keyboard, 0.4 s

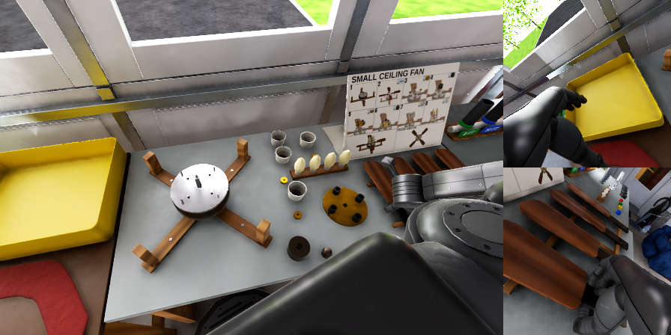R 471 643 329, -2 100 9, 98 0 20, 18, tips 17 21 107, 17 65 108, 6 43 74, -10 40 66, -21 39 59. L -522 322 161, 0 100 0, 47 0 -88, 96, tips 15 12 123, 21 -106 124, 4 -106 125, -13 -107 122, -28 -104 102. Base. Head -28 52. Camera 648, 0 79 61, 100 0 0

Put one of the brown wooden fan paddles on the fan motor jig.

R> r18 w1 x18 thumb 1 12 -4 index 2 -13 -5 middle 0 0 -6 ring 0 1 -6 little 0 1 -4
